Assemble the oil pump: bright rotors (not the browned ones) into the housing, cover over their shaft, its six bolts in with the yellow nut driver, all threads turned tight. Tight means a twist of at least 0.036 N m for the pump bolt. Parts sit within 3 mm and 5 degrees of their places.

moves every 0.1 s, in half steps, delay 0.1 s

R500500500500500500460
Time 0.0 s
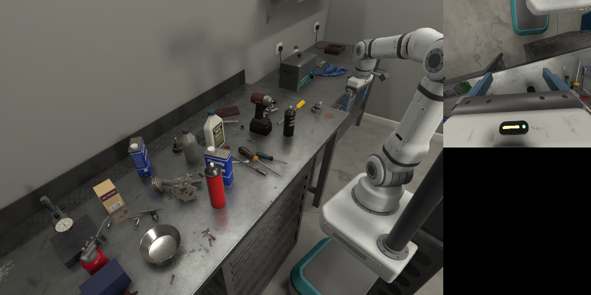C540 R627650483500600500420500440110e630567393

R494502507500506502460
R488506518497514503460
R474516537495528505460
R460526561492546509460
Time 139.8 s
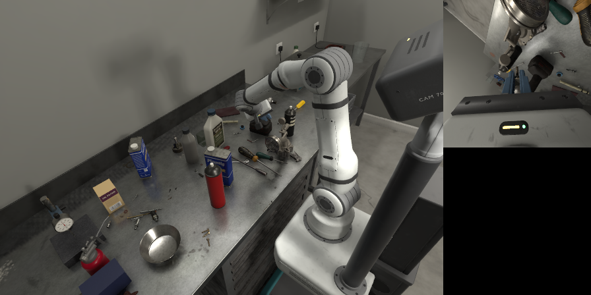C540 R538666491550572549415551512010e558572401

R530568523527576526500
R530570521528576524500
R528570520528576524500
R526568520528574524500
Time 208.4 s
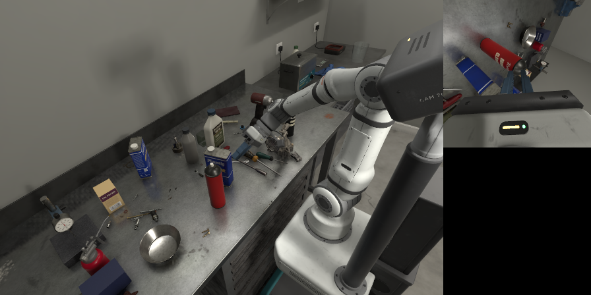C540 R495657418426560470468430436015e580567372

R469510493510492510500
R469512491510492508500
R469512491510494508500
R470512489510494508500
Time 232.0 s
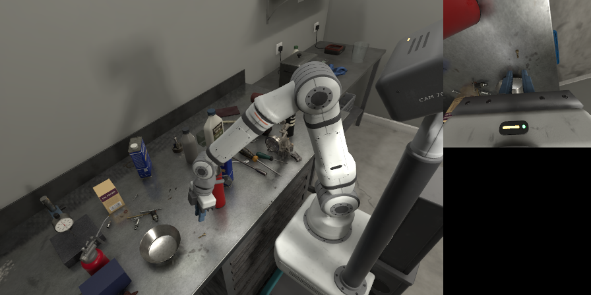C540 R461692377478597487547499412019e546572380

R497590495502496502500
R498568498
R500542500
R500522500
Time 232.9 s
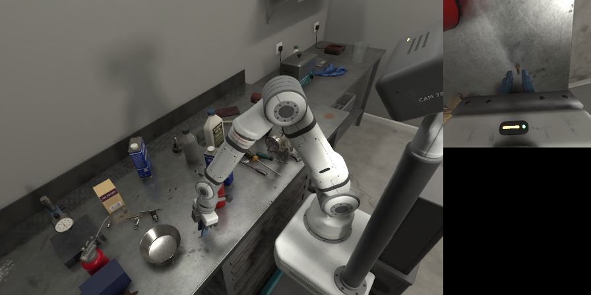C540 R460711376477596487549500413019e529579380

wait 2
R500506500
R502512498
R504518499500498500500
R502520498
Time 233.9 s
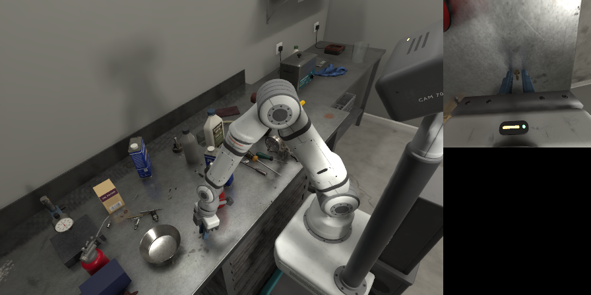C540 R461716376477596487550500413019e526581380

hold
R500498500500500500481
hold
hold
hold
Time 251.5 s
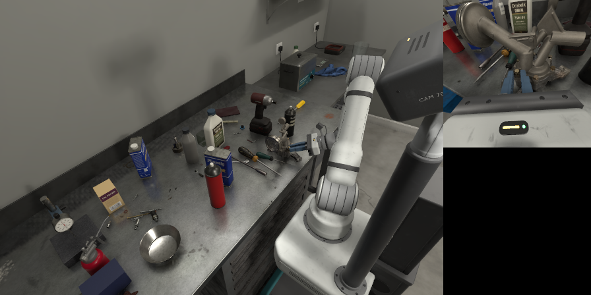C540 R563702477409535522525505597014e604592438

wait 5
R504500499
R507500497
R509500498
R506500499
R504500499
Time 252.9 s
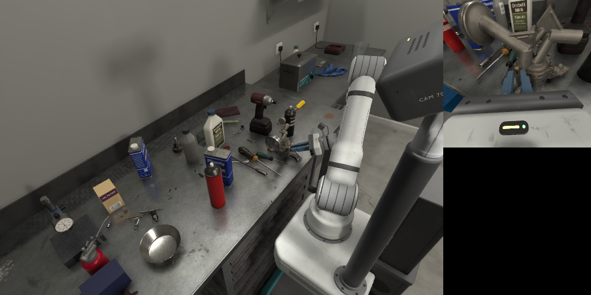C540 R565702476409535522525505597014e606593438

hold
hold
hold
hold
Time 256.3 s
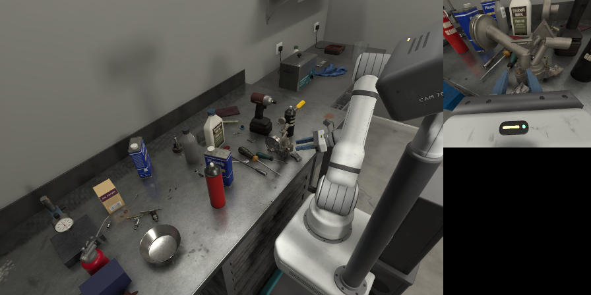C540 R570696475409535522525505597040e606589432

hold
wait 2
R499488504500498498500
R498474508500496498500
R497448516503494495500
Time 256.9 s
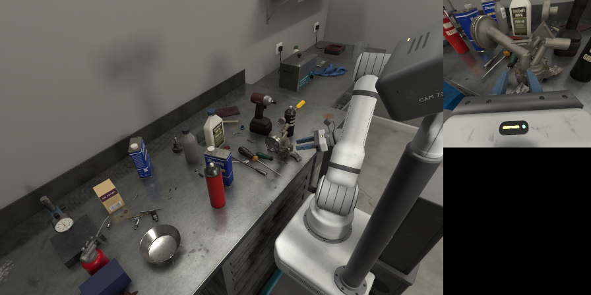C540 R570695476409535521524505597040e606588432

R495428523504490493500
R493404531504484491500
R490392537504480489500
R485390544505474485500
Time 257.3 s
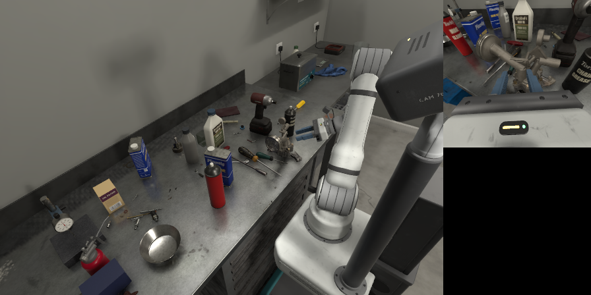C540 R569682480409539516518502598040e599581424

R476396548508468481500
R466404556509458475500
R460412561510452471500
R456420562512450472500
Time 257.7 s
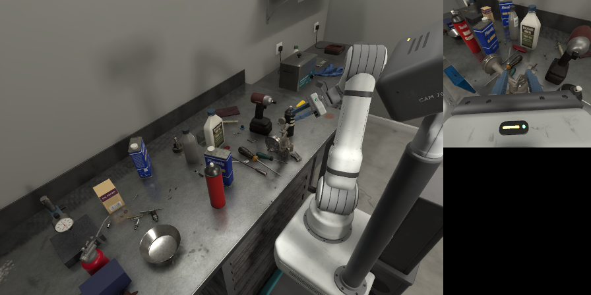C540 R564658491416553495491495599040e588577420

R458426561512450472500
R461430557512452472500
R464434554510454473500
R466438544509458475500
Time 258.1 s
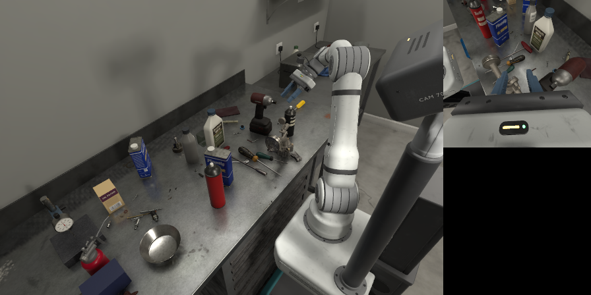C540 R556643503434570473456494590040e582582430

R471444533509460477500
R475454513508464479500
R478464495508470483500
R485476485506478489500
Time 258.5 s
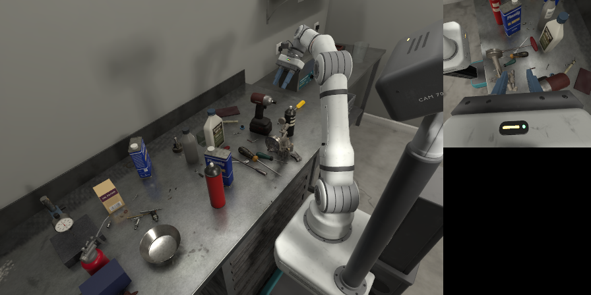C540 R550634509453580463435497576040e577586437

R492484480504486493500
R497494485501492496500
hold
R500500500
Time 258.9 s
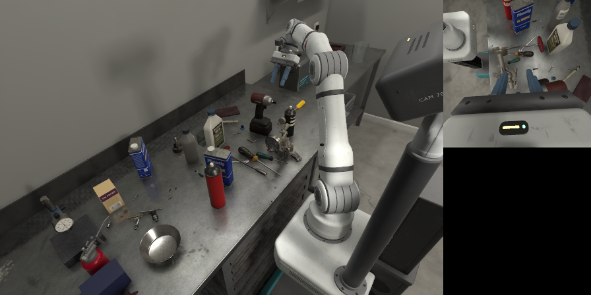C540 R548630506463584460426500568040e574585436

hold
hold
B499500502
B498500507
B495500516
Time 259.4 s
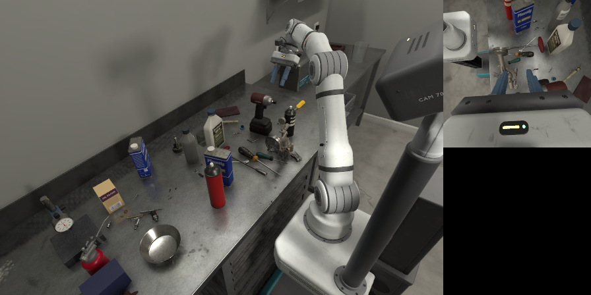C540 R548630506463584460426500568040e574586436

B492500527
R498500498 B489500538
B487500550
B484500562
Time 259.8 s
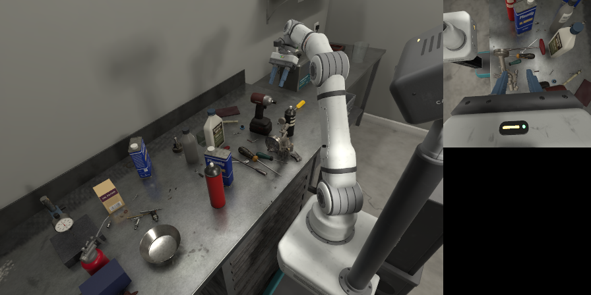C540 R546630502465584459424500565040e574586434

B481500572
R500500498 B479501581
B477501591
B475501603
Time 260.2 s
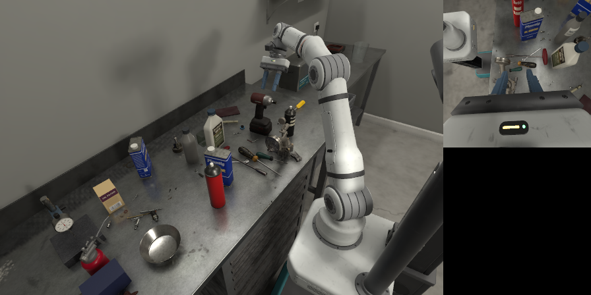C540 R536630493470584455417500555040e572585428

R498500500 B473500614
B472501623
B471501631
B470499639
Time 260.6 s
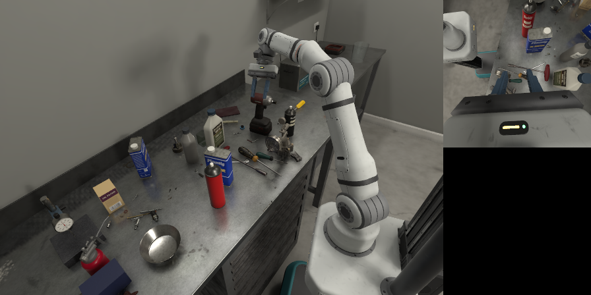C540 R523630476478584450408500540040e570585418

R502498500500498500500 B470500644
B472501647
B470499649
B469498650
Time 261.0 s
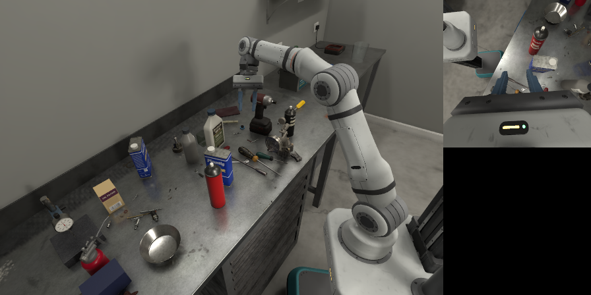C540 R509630450491584447401500517040e569586406

B471502641
B471502641
B471499644
B474503638
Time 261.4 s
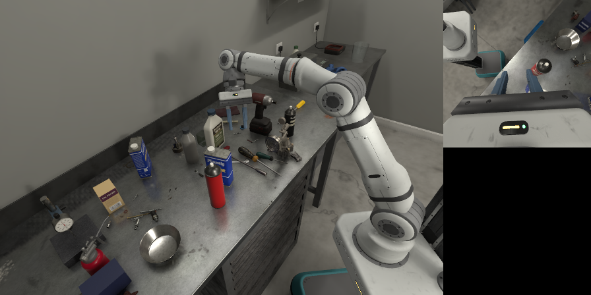C540 R500630422505584446400500491040e570586394

B475504631
R495502493 B474500625
B475502616
B479506603
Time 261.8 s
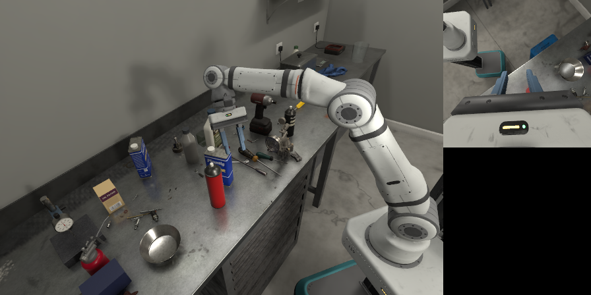C540 R499630392518584449406500466040e573586380

B479505596
R503500507 B482505590
R502500509500502500500 B485507575
B487507565
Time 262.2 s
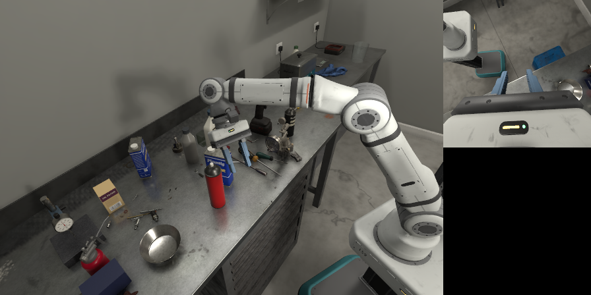C540 R501630375525584452411500454040e575586374

R500500502 B489507551
B493508538
B495509525
B492508517
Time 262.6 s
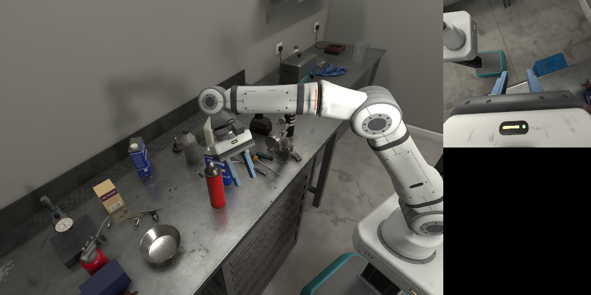C540 R503630361530584455416500445040e577585369

R501500506 B486509511
R503498507 B480509510
B474508511
B468508513
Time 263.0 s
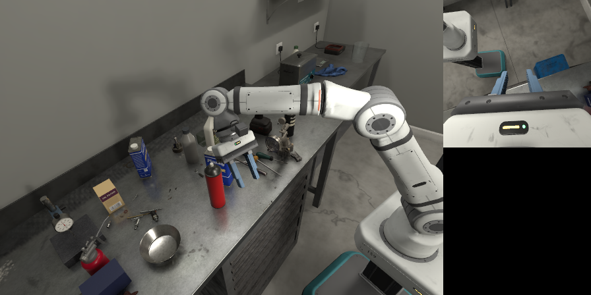C540 R507630364530584455416500445040e581586371

B462507515
B457506516
B452505518
B448504518
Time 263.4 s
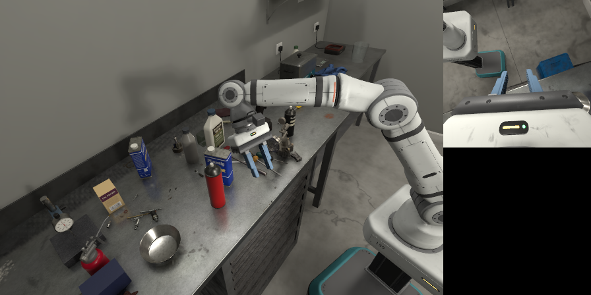C540 R518630373529584455416500446040e592586380

B444504518
B441503517
B438502517
B436501517
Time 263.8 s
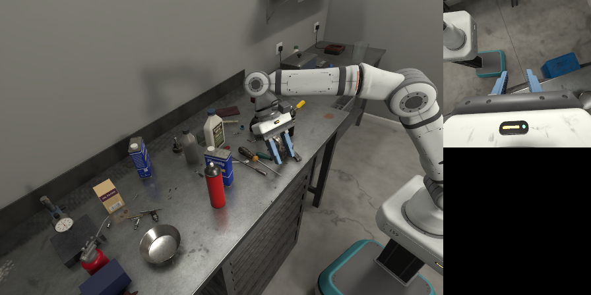C540 R539630386529584455416500446040e615586395

B435501517
B435500517
B435499517
B435498517
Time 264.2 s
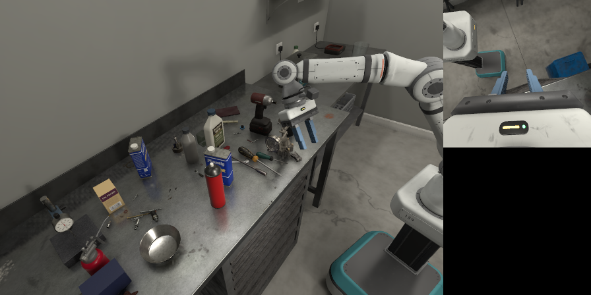C540 R557630399529584455416500446040e631586406

B436498515
B439498513
B442498512
R498500500 B445497512
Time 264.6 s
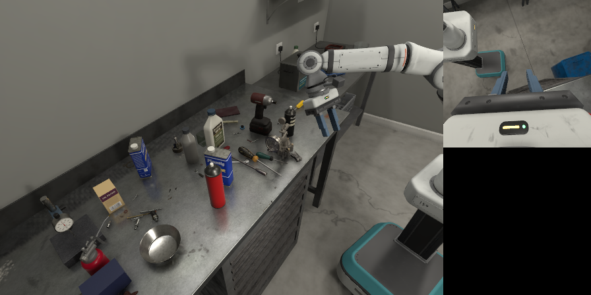C540 R579630412530584455416500445040e653586419

B449497510
B454497508
B459497505
B464497504
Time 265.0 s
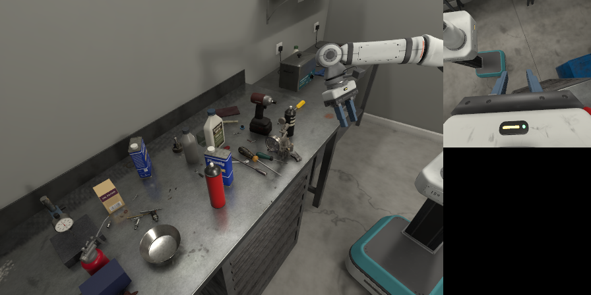C540 R596630422530584455417500444040e670586430

B470497501
B476497499
B482497498
B488497498
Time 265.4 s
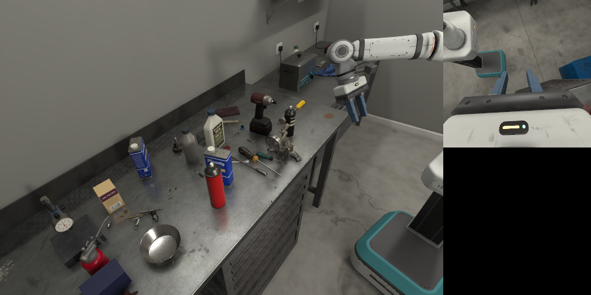C540 R607630429531584455418500443040e681586438

hold
B501497494
B506497487
B511497478
